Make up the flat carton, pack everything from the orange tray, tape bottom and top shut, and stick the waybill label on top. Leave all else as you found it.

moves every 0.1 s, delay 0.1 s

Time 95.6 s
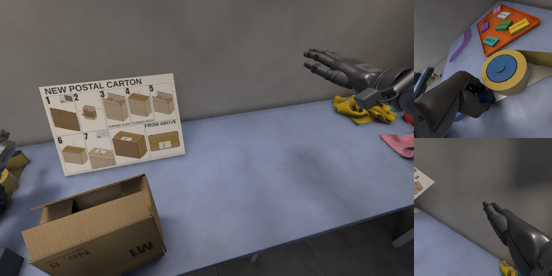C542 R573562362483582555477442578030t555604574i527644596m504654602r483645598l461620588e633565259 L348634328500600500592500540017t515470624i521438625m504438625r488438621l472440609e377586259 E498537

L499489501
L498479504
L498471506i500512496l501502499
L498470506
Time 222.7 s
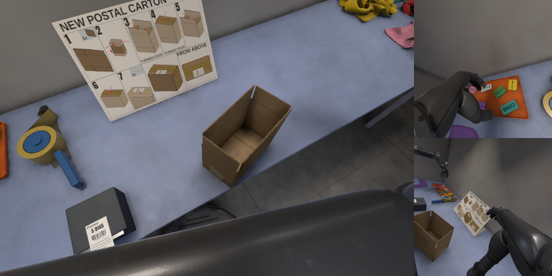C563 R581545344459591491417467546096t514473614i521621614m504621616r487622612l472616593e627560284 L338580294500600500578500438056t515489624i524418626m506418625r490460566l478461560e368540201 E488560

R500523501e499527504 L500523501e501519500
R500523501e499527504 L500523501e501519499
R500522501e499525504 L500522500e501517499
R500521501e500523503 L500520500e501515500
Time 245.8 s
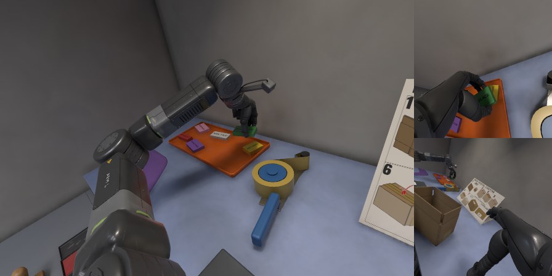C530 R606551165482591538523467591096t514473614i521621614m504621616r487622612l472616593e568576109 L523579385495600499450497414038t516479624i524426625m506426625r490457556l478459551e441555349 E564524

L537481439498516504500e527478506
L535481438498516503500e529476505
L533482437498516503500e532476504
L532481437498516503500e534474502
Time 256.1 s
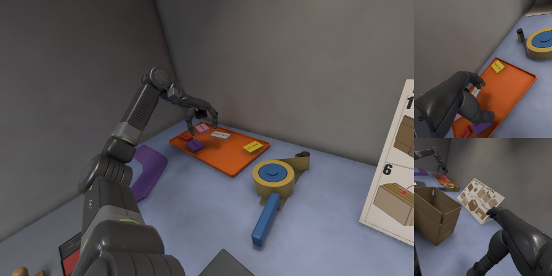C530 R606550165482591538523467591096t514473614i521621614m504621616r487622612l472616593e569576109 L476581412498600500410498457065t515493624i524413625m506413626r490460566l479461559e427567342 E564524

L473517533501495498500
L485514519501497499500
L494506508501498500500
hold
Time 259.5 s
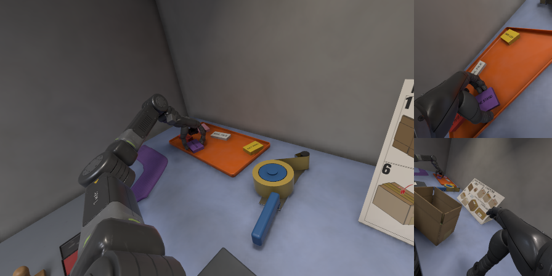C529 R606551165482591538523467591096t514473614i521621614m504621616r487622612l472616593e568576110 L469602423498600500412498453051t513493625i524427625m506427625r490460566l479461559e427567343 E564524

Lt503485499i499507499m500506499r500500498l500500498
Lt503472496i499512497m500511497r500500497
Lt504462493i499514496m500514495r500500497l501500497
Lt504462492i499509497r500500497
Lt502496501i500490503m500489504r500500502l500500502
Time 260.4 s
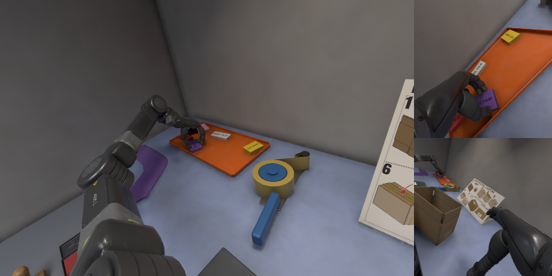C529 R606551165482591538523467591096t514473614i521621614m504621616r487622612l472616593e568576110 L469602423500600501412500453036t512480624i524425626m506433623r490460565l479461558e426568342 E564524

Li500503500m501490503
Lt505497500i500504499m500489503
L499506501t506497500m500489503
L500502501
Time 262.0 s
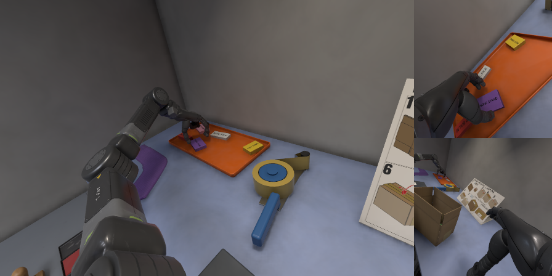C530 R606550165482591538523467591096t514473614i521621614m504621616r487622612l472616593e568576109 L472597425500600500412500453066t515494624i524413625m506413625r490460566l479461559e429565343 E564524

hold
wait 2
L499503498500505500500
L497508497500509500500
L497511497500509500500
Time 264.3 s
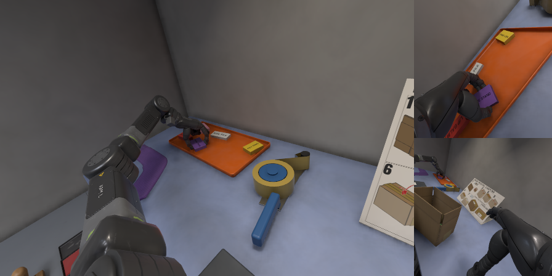C530 R606550165482591538523467591096t514473614i521621614m504621616r487622612l472616593e568576109 L471605424500600500407500463044t515482624i523423625m506423625r490460561l479460555e430564343 E564524

hold
Lr500499497l500499498
hold
L500487499
L501468499r499499498l500499498
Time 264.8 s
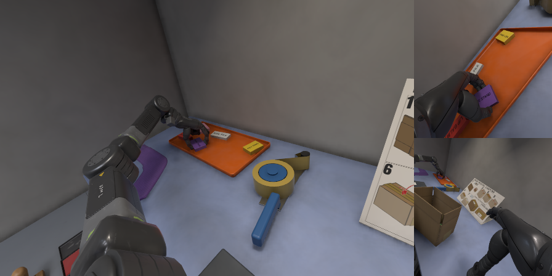C530 R606550165482591538523467591096t514473614i521621614m504621616r487622612l472616593e568576109 L471605424500600500407500463044t515482624i523423625m506423625r491459558l479459553e430564344 E564524

L506455493500501500500
L513456482500502501500
L522463470500504502500t502467491i499517497r500498499e496508496
L529470461500505502500
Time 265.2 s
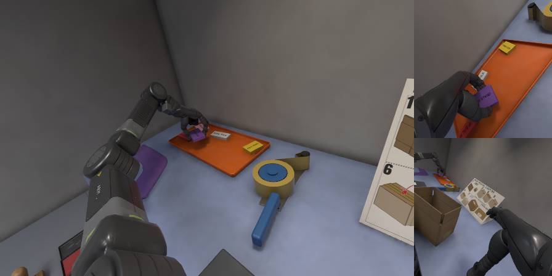C530 R606550165482591538523467591096t514473614i521621614m504621616r487622612l472616593e568576109 L475589419499600500406500465044t515482624i523423625m506423625r490459556l478458551e429564343 E564524

L536475453500506503500
L540480447500507503500
L542482444499508503500t502469491m500516496
L543482442499508503500e502501500
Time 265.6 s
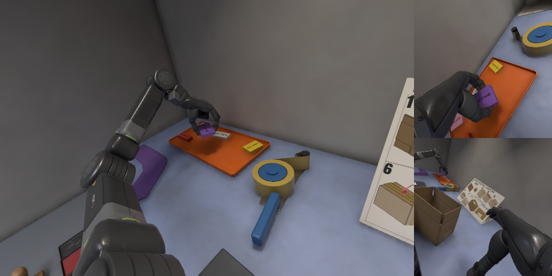C530 R606550165482591538523467591096t514473614i521621614m504621616r487622612l472616593e568575109 L491579397495600501403495474044t514482624i523423625m506423625r490457556l478458551e426567342 E564524

L543482442499508503500
L542482442499508502500t503470492i499516497m499515496
L540483441499508503500t503471492i499515497
L539482439499508503500
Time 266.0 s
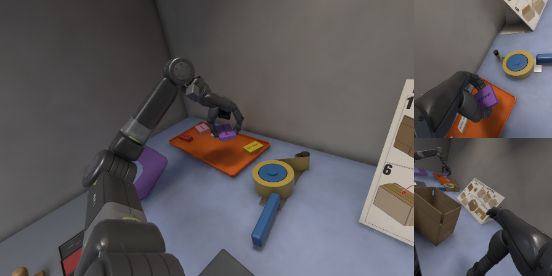C530 R606551165482591538523467591096t514473614i521621614m504621616r487622612l472616593e568576109 L505573377491600502402492483044t514482624i524424625m506423625r490457556l478458551e430564344 E564524

L537482439499507503500t503472493m500514496
L536482438499507503500
L534482437499508503500
L532482436499508503500
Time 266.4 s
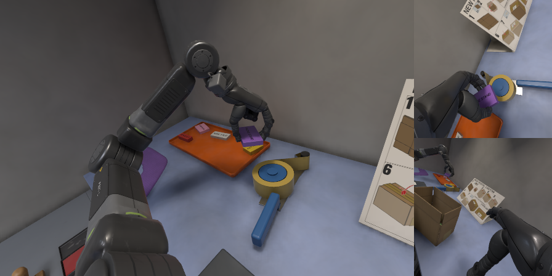C530 R606551165482591538523467591096t514473614i521621614m504621616r487622612l472616593e568576109 L520566353487599503401487493044t515482624i524424625m507423625r490457556l478458551e438555348 E564524

L530482436499508502500e530466506
L528482436500508502500e532460503
L526482435500508503500
L524483433499508503500
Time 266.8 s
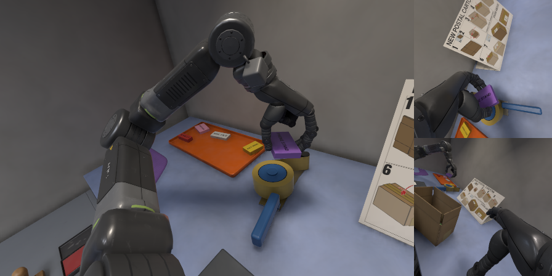C530 R606551165482591538523467591096t514473614i521621614m504621616r487622612l472616593e568576109 L533558324483598506402482506044t515482624i524424625m507423625r490457556l478458551e452540349 E564524

L523483432499508503500
L521484433499507503500e544457488
L519485432500507503500e548460484
L516486432500507502500e551467481
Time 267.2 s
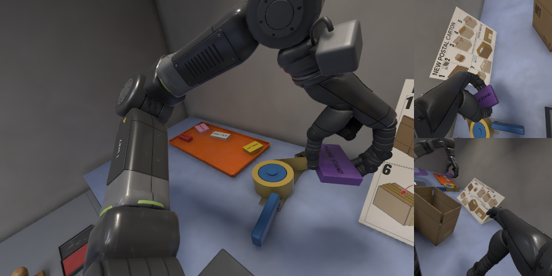C530 R606551165482591538523467591096t514473614i521621614m504621616r487622612l472616593e568576109 L540553300479597508404478515044t515482624i524424625m507423625r490457556l478458551e470523345 E564524

L514487431499508502500e551469476
L513487431499508503500e548467469
L511488430499508503500e546467463
L509490430499507503500e543470459
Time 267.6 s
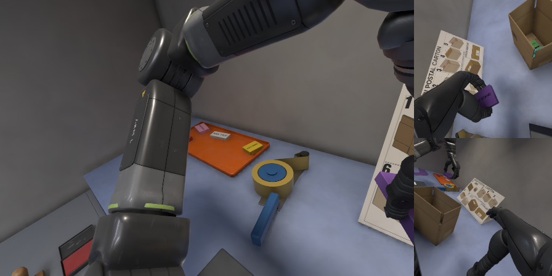C530 R606551165482591538523467591096t514473614i521621614m504621616r487622612l472616593e568576109 L546548268475596511407473526044t515482624i524424625m507423625r490457556l478458551e490509333 E564524

L507490429499507502500e541472454
L506491429500507502500e539476450
L505492430500507503500e537481446
L505492429499508503500e534485443
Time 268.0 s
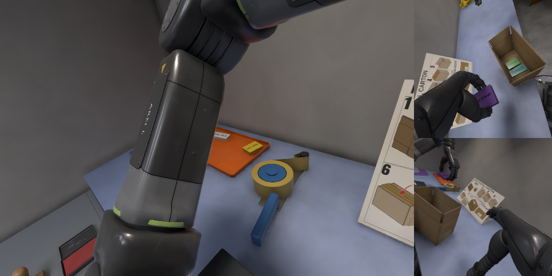C530 R606551165482591538523467591096t514473614i521621614m504621616r487622612l472616593e568576109 L549545239472595514412469535044t515482624i524424625m507423625r490457556l478458551e506499313 E564524

L505495433499507503500e530489444
L504501439499506502500e526494448
L503512452499505501500t504472493i498514498m499514496e522500459
L502524466499504501500e518505472
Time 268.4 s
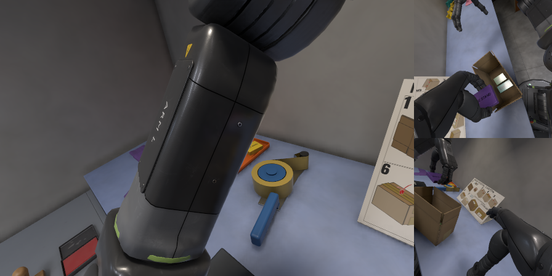C529 R606551166482591538523467591096t514473614i521621614m504621616r487622612l472616593e568576110 L551545217470594516416466542044t515482624i524424625m507423625r490457556l478458551e516497293 E564524

L501537481e516508484
L499547493500501500500e514510494
L499552499t502471492i499516497m499515496e513511498
L499554501e515514498
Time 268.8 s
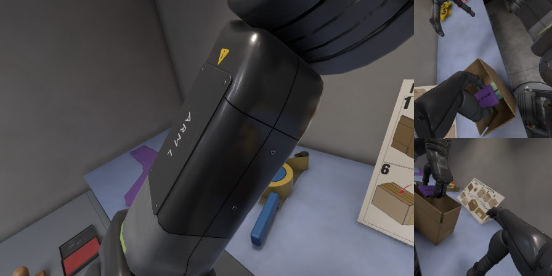C529 R606551166482591538523467591096t514473614i521621614m504621616r487622612l472616593e568576110 L551561209470594517418465545044t516482624i523423626m506423625r490457556l478458551e522500289 E564524

L499554501e522522500
L499551501e527530502
L499548501e530537503
L499543501e528539503
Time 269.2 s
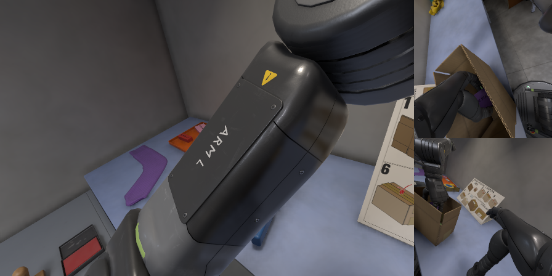C529 R606551166482591538523467591096t514473614i521621614m504621616r487622612l472616593e568576110 L551582209470594517418465545044t516482624i524423626m506423625r490457556l478458551e532512290 E564524

L498536500e524538502
L498529500e519534501
L498519501e513525500
L499508501
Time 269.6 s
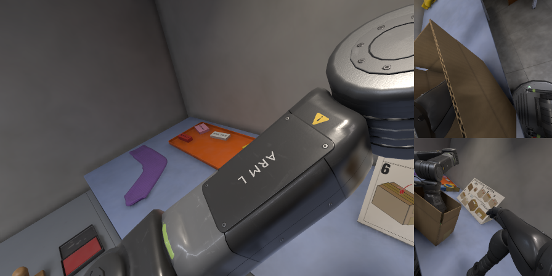C530 R606551166482591538523467591096t514473614i521621614m504621616r487622612l472616593e567576110 L551597209470594516418466545044t516482624i524423626m506423625r490457556l478458551e540525291 E564524

Lt501471493m500514496
hold
L499499500
Lt501478495i499511498m500511497
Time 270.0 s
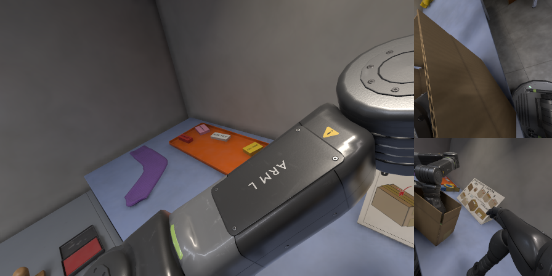C529 R606552166482591538523467591096t514473614i521621614m504621616r487622612l472616593e568576110 L552599210470594516418466545044t515483624i524423626m506423625r490457556l478458551e541526291 E564524

Lt500492499i500504499m500504499
Lt501500500i500499500m500499500
Lt501501500i500498500m500499500
Lt500501500i500498500m500498500
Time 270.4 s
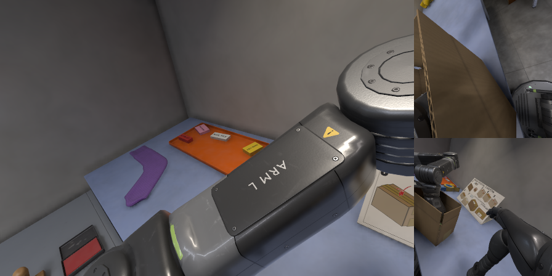C529 R606551166482591538523467591096t514473614i521621614m504621616r487622612l472616593e568576110 L552599210470594517418466545047t515484625i524422625m506422625r490457556l478458551e541526291 E564524

Lt500502500i500498500m500498500
Lt500506500i500495500m500495500r500501501l500501501
Lt500506500m500495500r500501502l501502503
Lm500497500r500502506l501502505
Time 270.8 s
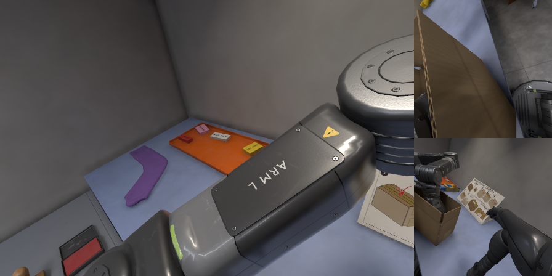C529 R606551166482591538523467591096t514473614i521621614m504621616r487622612l472616593e568576110 L552599210470594517418466545056t516488625i524418626m506418626r490458556l478459552e541526291 E564524

Lt500501500r500501504
L499497501
L499484501r500500502l500500502
L499468500l500501502
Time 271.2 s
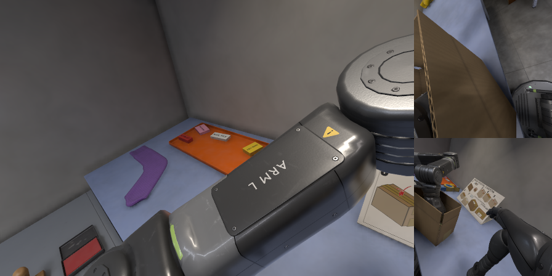C529 R606551166482591538523467591096t514473614i521621614m504621616r487622612l472616593e568576110 L552598210470594517418466545059t515491625i524416625m506416625r490459561l479461556e540526291 E564524

L499453500r500500502l500500502e489480501
L498446501r500500502l500500502e480466499
L498441501r500500502e470454495
L498439500r500500502e466452492
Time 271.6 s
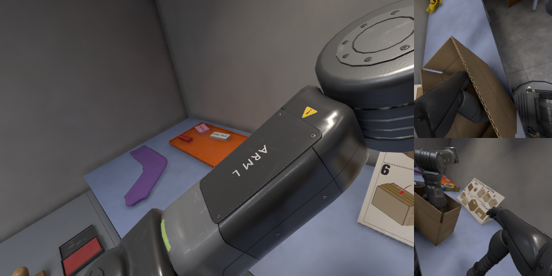C530 R606551166482591538523467591096t514473614i521621614m504621616r487622612l472616593e568576110 L551579210470594517418466545059t515491625i524416625m506416625r490459564l478461559e532512291 E564524

L498439500e474467493
L499440501r500501501e485483496
L499447508500499500500
L500454517500497500500t500498500i500503500m500503500
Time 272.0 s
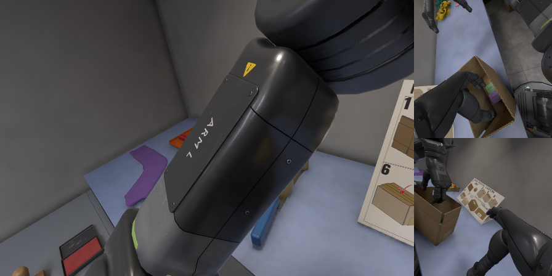C530 R606551166482591538523467591096t514473614i521621614m504621616r487622612l472616593e568576110 L551552210470594516417466545059t515491625i524416625m506416625r490460566l478461559e524502291 E564524

L499467532500495499500t500497500i500502500m500502500
L499480546500493498500t500486499i499507500m500507499r500499498l501499499
L500493560501490497500t499499500i500501500m500501500r500499500l501500500e478502544
L501501568501489497500t500489499i500507500m500506499r500500499l500500499e474506549
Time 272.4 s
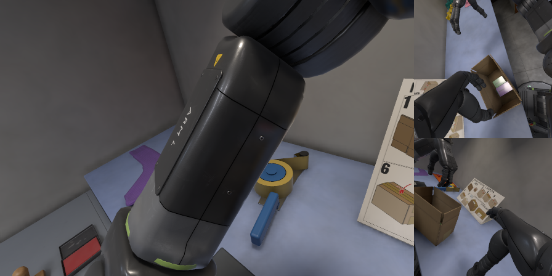C529 R606551166482591538523467591096t514473614i521621614m504621616r487622612l472616593e568576110 L552543224471595514413468538046t515483624i523421626m506421625r490459565l479461559e516501304 E564524

L501505572501488497500t500504500i500499500m500498500r500500501l500500501e471511550
L501506573501488497500t500504500i500498500m500498500l500500501e469516549
L500507573501488497500e466518546
L499506573501488497500
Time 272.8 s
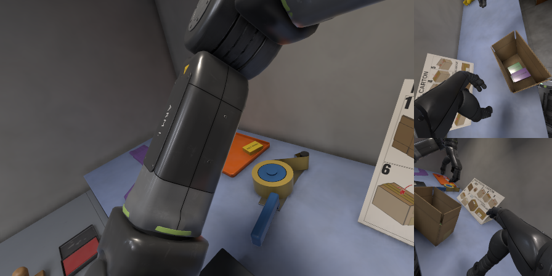C530 R606551166482591538523467591096t514473614i521621614m504621616r487622612l472616593e568576109 L553545252473596510407472523050t515485624i524420626m506420625r490459566l479461559e503507325 E564524

L497507572501488497500
L495508571502488497500
L493509571502488497500e460524530
L492510572501488497500e457525527
